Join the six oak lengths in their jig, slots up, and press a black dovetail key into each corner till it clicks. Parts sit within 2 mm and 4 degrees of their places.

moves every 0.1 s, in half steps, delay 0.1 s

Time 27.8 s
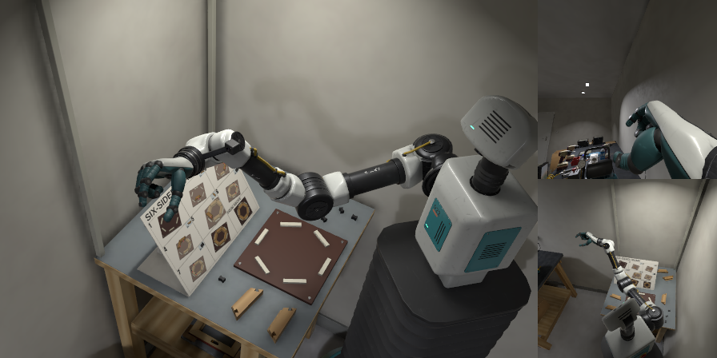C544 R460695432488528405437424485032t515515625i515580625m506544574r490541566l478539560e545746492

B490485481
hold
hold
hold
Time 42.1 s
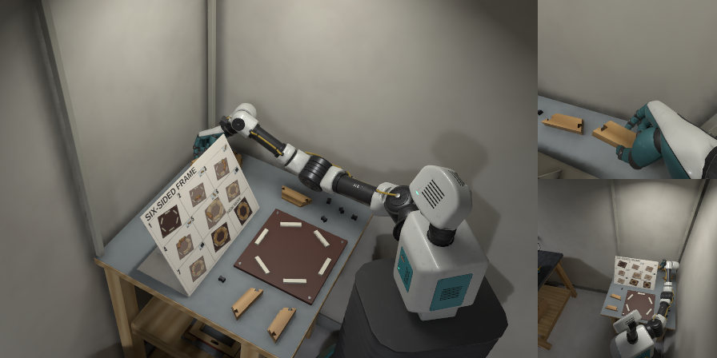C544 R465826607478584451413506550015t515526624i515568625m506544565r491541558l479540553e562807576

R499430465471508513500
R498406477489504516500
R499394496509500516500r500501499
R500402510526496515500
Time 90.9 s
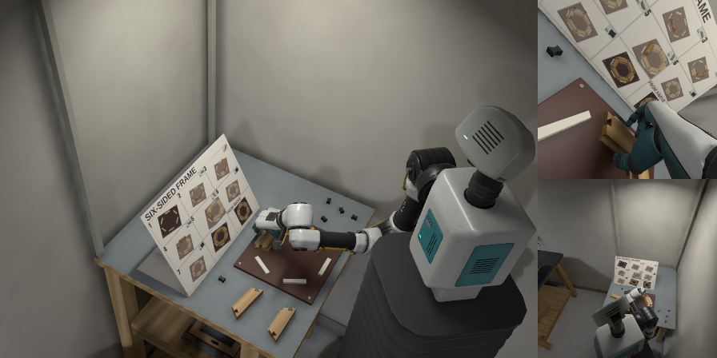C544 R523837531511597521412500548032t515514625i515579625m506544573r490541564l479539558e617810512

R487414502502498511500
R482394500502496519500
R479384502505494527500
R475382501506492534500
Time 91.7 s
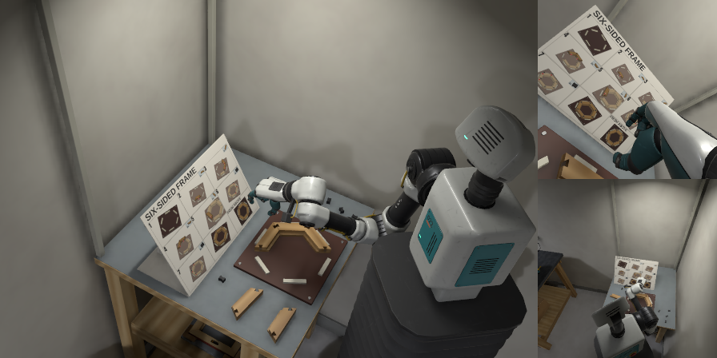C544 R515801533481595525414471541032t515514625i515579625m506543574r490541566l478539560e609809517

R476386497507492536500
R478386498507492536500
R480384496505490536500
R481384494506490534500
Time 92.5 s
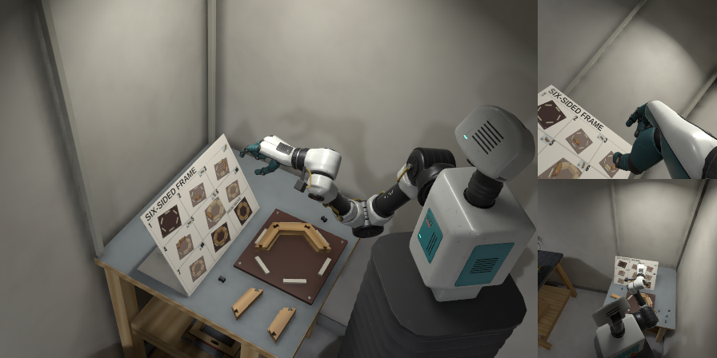C544 R506759533440575528431434529032t515514625i515579625m506543574r490541566l478539560e594803525

R489384492507492534500
R491384492508492532500
R491384492508492532500
R493384493508492532500
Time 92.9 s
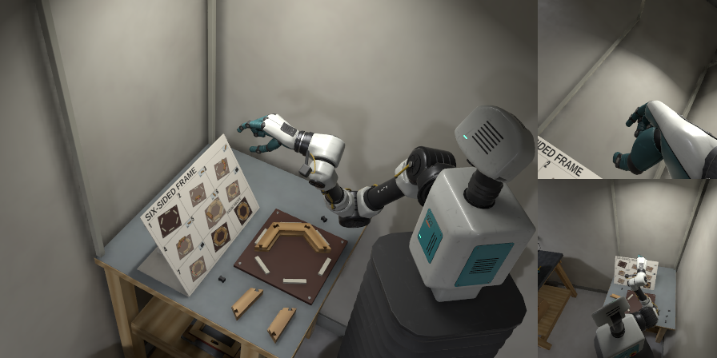C544 R502734532422556527448417521032t515514625i515579625m506543574r490541566l478539560e584798530

R493386493508492532500
R495390495508492530500
R497410495507494526500
R499434496505496517500
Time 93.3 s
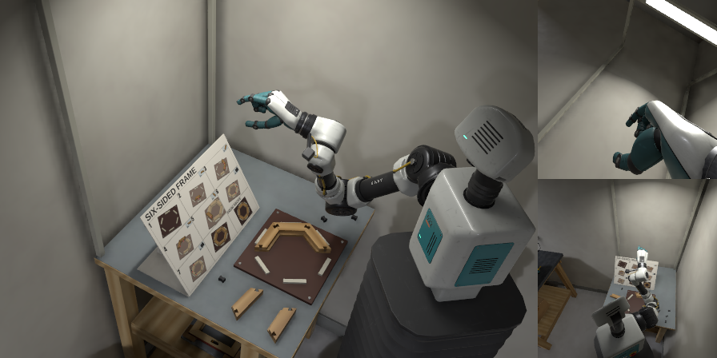C544 R500712531411537525465407514032t515514625i515579625m506543574r490541566l478539560e574790534

R501464494502498511500
hold
hold
hold
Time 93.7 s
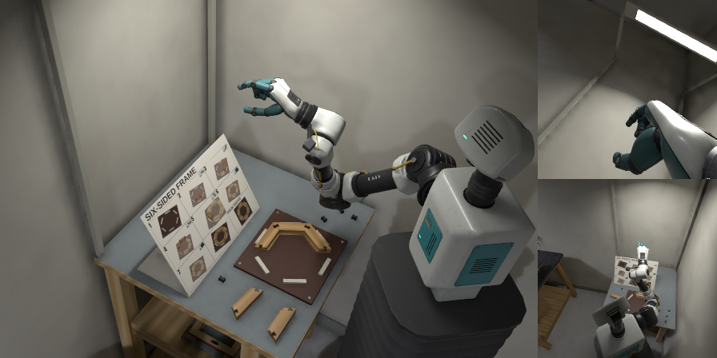C544 R500703531407529524473404511032t515514625i515579625m506543574r490541566l478539560e571787536

hold
hold
R499498496
R499500494
hold
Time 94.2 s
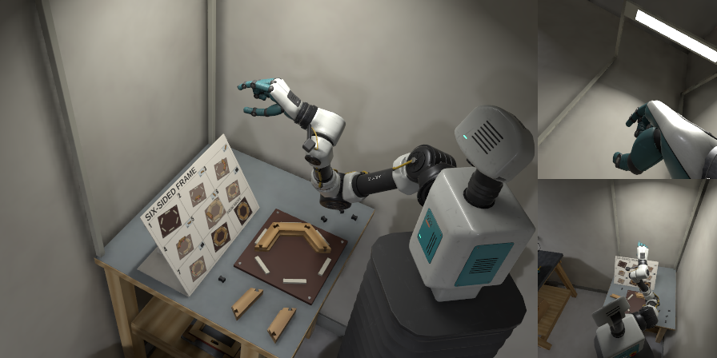C544 R499703531407529524473404511032t515514625i515579625m506543574r490541566l478539560e571787536

hold
hold
R501498496
R501504496e504504513
R501518496e504518513
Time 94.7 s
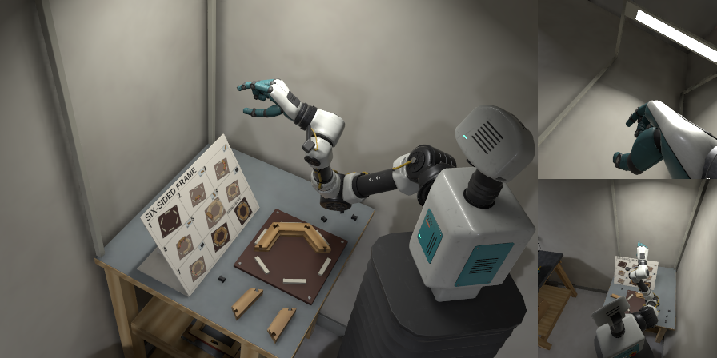C544 R499704531407529524473404511032t515514625i515579625m506543574r490541566l478539560e571787535

R501534496e504534511
R501548496e509546516
R501558496e516552522
R501554496e511550518
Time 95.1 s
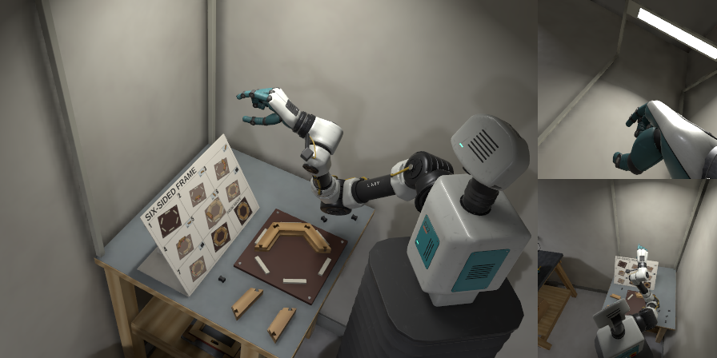C544 R499712531407529524473404511032t515514625i515579625m506543574r490541566l478539560e573793536

R501548496e505546515
R501542494500500500500e499542514
R501542494e499542514
R501542494e501542516
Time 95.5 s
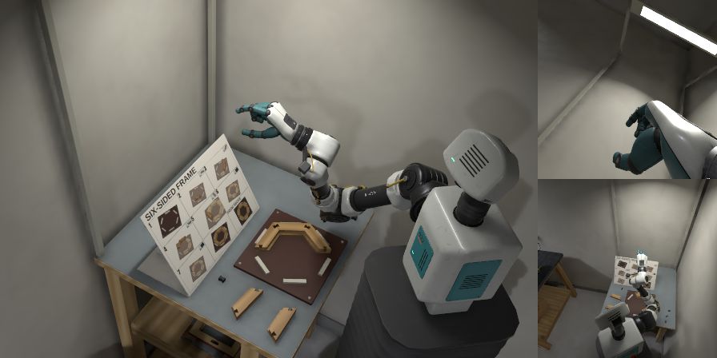C544 R499722531407529524473404511032t515514625i515579625m506543574r490541566l478539560e574804537

R501540496e499540516
R501540496e500538518
R503538496e498538518
R503536496e495536517
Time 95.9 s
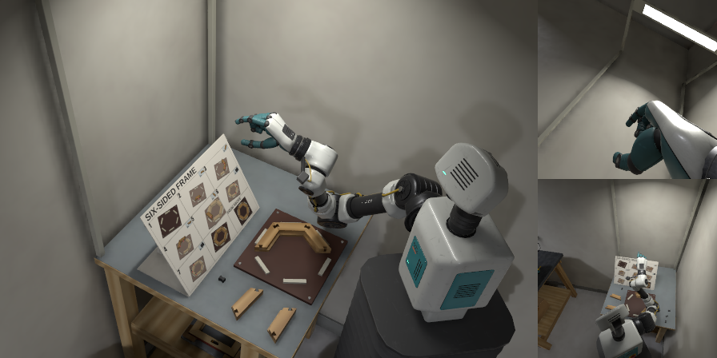C544 R499731531408529524473404511032t515514625i515579625m506543574r490541566l478539560e573812539

R503526496e483532513
R503512495e487518512
Re496504509
hold
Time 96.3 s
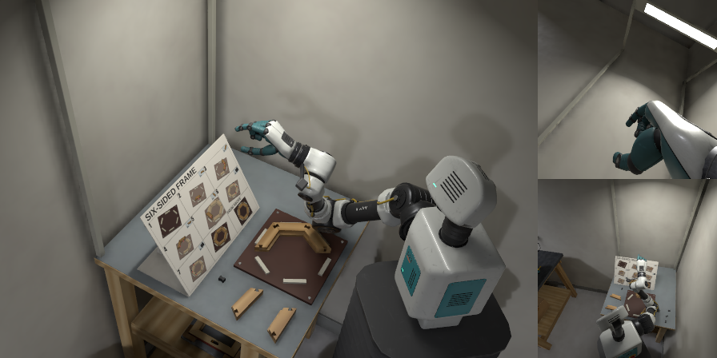C544 R499736531408529524473404511032t515514625i515579625m506543574r490541566l478539560e570819540

hold
hold
R501500496
B500502499
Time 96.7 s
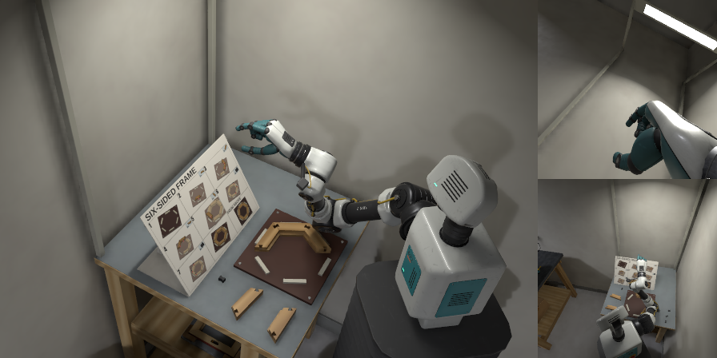C544 R499736531407529524473404511032t515514625i515579625m506543574r490541566l478539560e570819539

B502509492
B505521480
B508534467
B511545458
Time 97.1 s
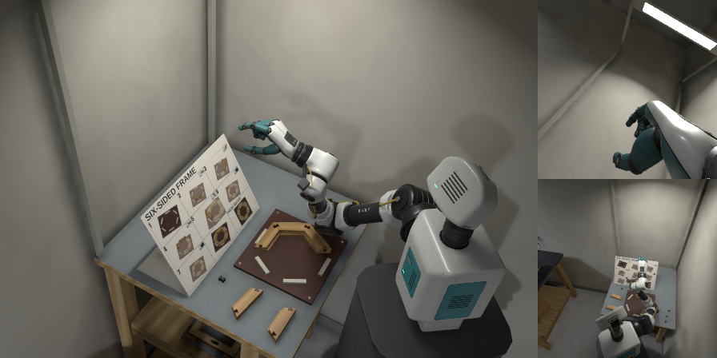C544 R502736532408529528473404513032t515514625i515579625m506543574r490541566l478539560e572819536

B514554449
B516560443
B516563440
B516563440
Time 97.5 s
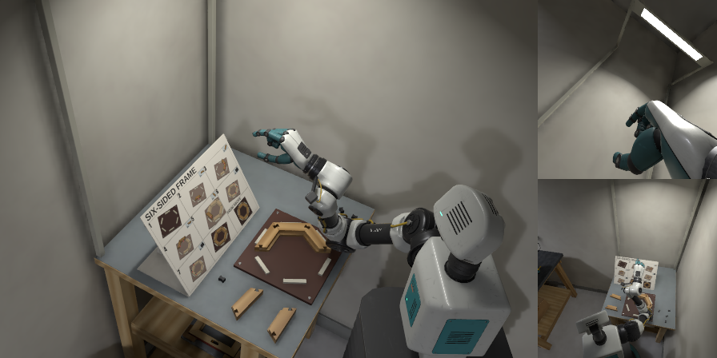C544 R510736525413529539475404516032t515514625i515579625m506543574r490541566l478539560e580819521

B515558444
B513550452
B511542460
B507530472
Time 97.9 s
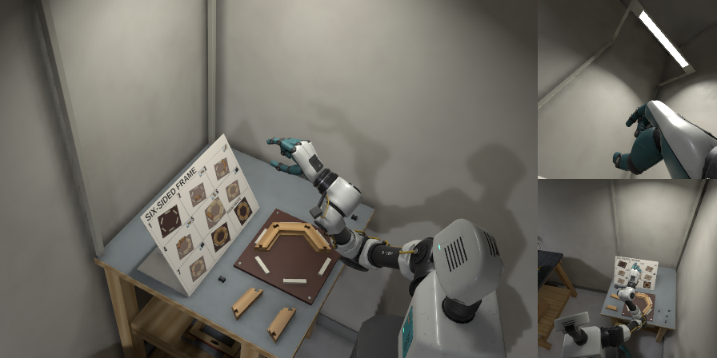C544 R520736518421529554478404520032t515514625i515579625m506543574r490541566l478539560e590818505

B504516484
B502509491
B505514486
B510527473
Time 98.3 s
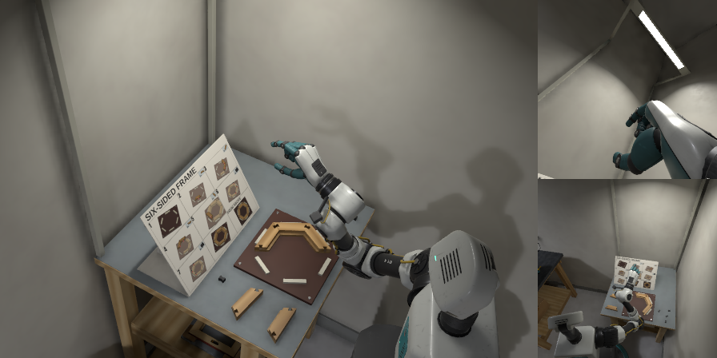C544 R522736517424529558479405521032t515514625i515579625m506543574r490541566l478539560e592818498

B516541460
B520550452
B521554449
B520551450
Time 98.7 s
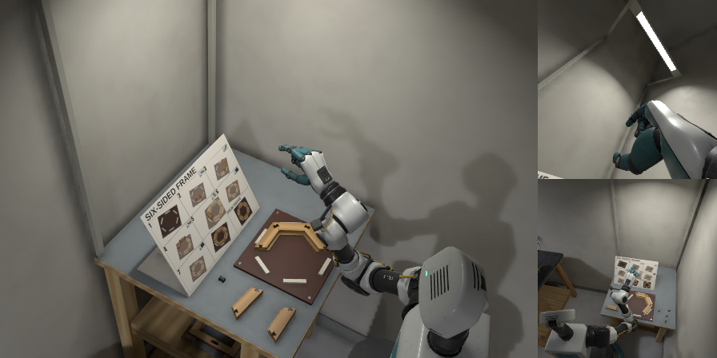C544 R527736510431529566482404523032t515514625i515579625m506543574r490541566l478539560e590820484

B517543457
B513531469
B507516483
B504508491
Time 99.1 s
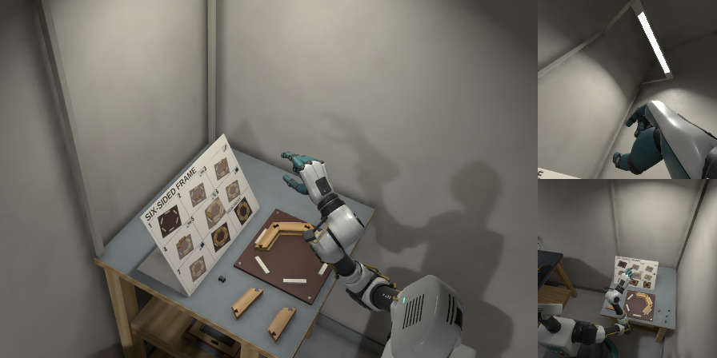C544 R528736505439529573484404525032t515514625i515579625m506543574r490541566l478539560e593818473

B507512487
B515523475
B523535462
B529544453
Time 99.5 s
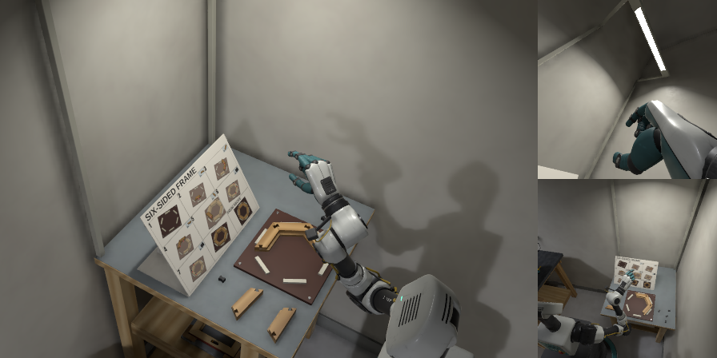C544 R532736507443529577486404526032t515514625i515579625m506543574r490541566l478539560e591819468

B533551445
B535552442
B536553441
B535551443
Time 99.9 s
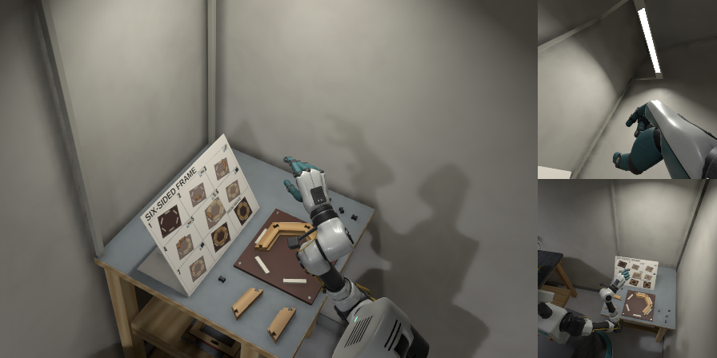C544 R529736501456529585490404528032t515514625i515579625m506543574r490541566l478539560e583819456

B531545450
B526538457
B518528469
B511518481
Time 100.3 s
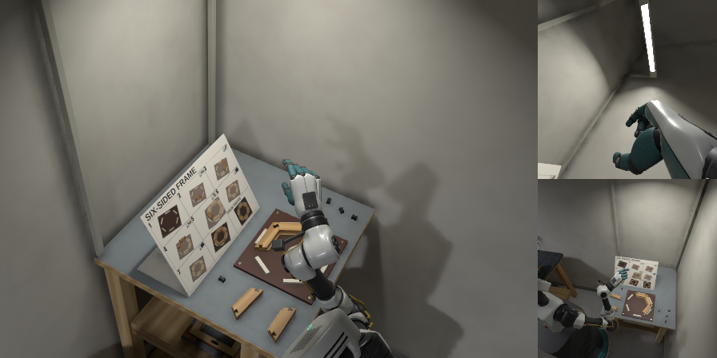C544 R527736499468529590494404529032t515514625i515579625m506543574r490541566l478539560e577818446

B505508492
B506508491
B513517481
B522528468
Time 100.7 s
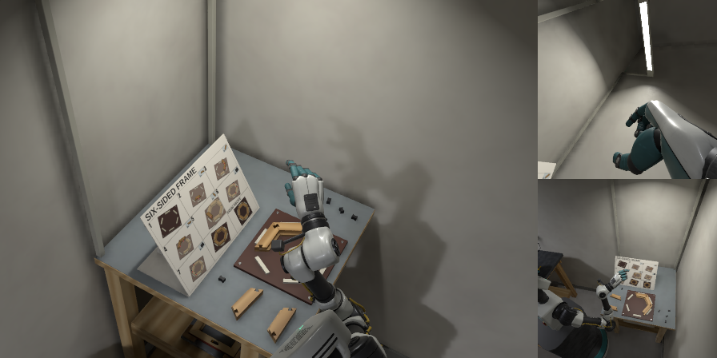C544 R530736498472529591496404529032t515514625i515579625m506543574r490541566l478539560e575818443

B530537459
B537545450
B541549445
B542550443
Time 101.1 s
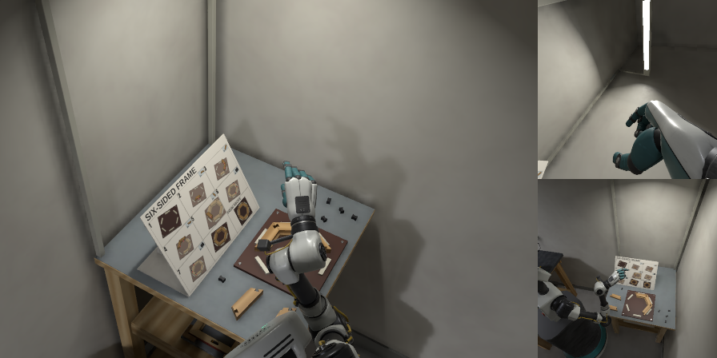C544 R526736497483529594499404529032t515514625i515579625m506543574r490541566l478539560e562820437

B541549443
B538546447
B533541454
B526533463
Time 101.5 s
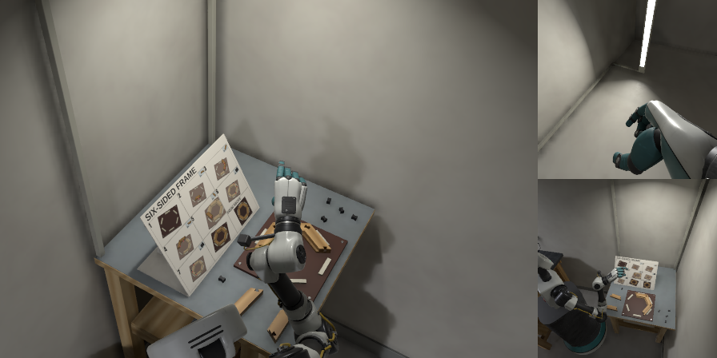C544 R523736497498529596503404529032t515514625i515579625m506543574r490541566l478539560e553819431

B519524473
B510513485
hold
hold
